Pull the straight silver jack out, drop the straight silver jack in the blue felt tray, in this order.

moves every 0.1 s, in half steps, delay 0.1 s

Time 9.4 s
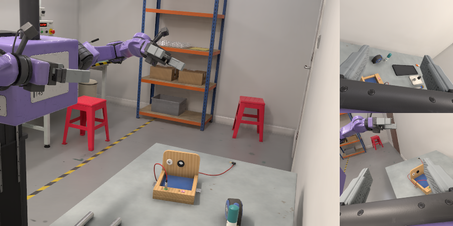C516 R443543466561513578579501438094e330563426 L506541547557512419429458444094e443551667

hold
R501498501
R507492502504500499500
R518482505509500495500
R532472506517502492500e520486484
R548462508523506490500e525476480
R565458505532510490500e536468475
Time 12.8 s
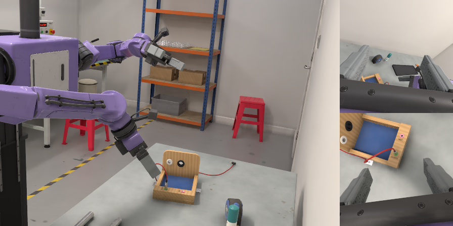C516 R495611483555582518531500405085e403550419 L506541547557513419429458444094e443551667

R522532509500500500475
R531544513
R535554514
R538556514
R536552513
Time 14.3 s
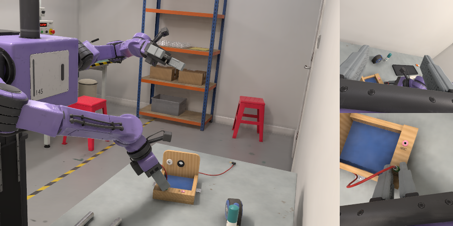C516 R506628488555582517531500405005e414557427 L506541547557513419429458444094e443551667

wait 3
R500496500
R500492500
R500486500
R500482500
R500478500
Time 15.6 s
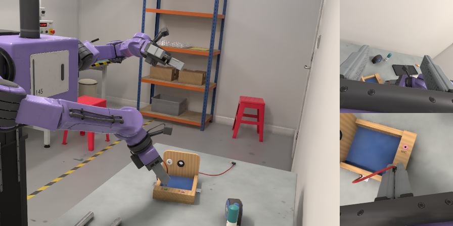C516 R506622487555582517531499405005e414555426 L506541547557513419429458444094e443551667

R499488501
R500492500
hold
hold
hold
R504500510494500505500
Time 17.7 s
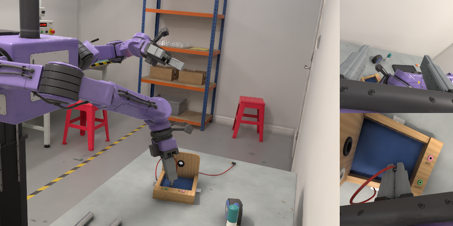C516 R512629502530594485534475410005e438548456 L506541547557513419429458444094e443551667

hold
hold
hold
R496490501
R490472504
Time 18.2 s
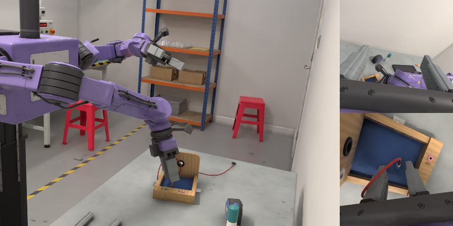C516 R512629502530594485534475410034e438548456 L506541547557513419429458444094e443551667

R484444506
R477420510
R474398513
R470386514
R474388513
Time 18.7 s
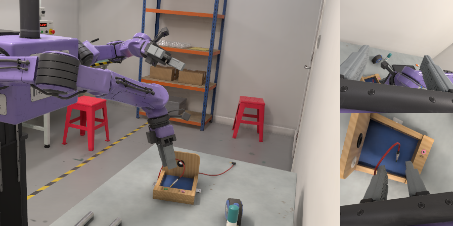C516 R508616503530594485534475410034e436540453 L506541547557512419429458444094e443551667

R477406510
R486436508
R493468504
hold
R500498500
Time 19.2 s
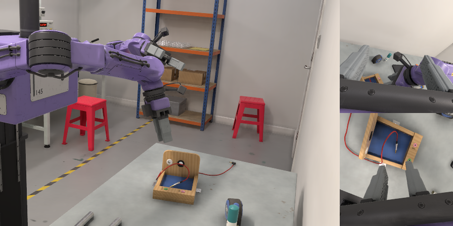C516 R504598505530594485534475410034e433530452 L506541547557512419429458444094e443551667

hold
hold
hold
hold
hold
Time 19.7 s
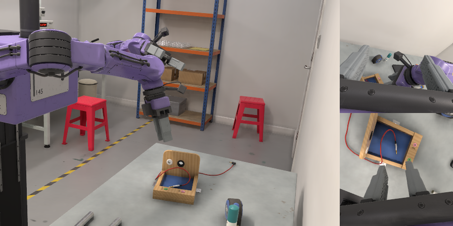C516 R504598506530594485534475410034e433530452 L506541547557512419429458444094e443551667

hold
hold
hold
hold
hold
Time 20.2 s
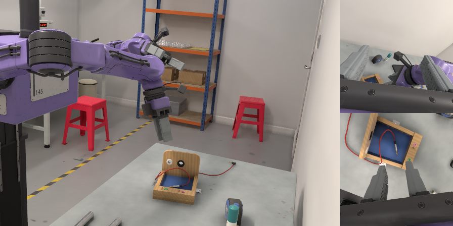C516 R504598506530594485534475410034e433530452 L506541547557513419429458444094e443551667

hold
hold
hold
hold
hold
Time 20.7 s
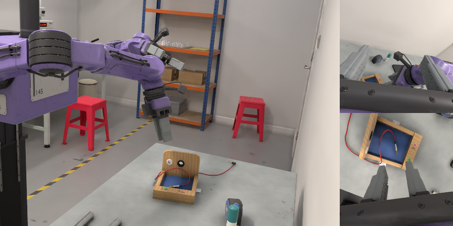C516 R504598506530594485534475410034e433530452 L506541547557513419429458444094e443551667

hold
hold
hold
hold
hold
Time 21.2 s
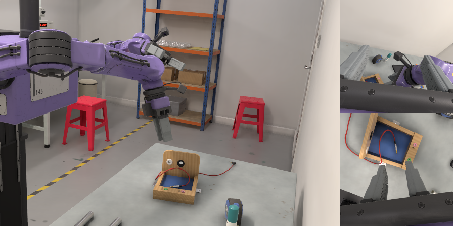C516 R504598506530594485534475410034e433530452 L506541547557513419429458444094e443551667

done
